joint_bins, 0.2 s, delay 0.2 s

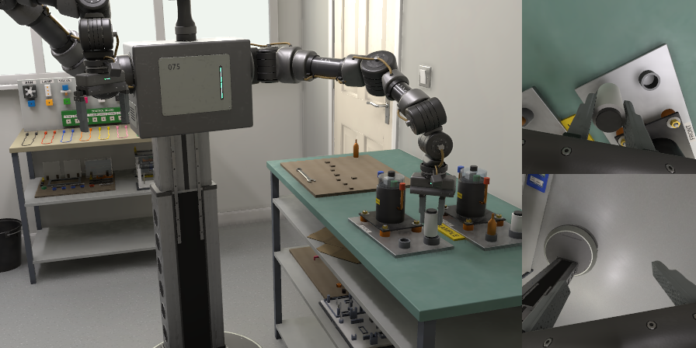R joints -28 139 49 131 -65 36 141, 389 -301 392, 0 0 -100, 50 -87 0, 110. L joints 91 37 -124 51 -64 21 63, 612 495 88, 0 0 -100, -71 -70 0, 34. Torso joints 832. Base. Camera 1866 -472 666, -90 35 -28, 37 93 -3

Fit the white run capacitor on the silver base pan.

128 128 128 128 128 128 128 255 128 131 129 131 128 127 128 67 128 128 128 128
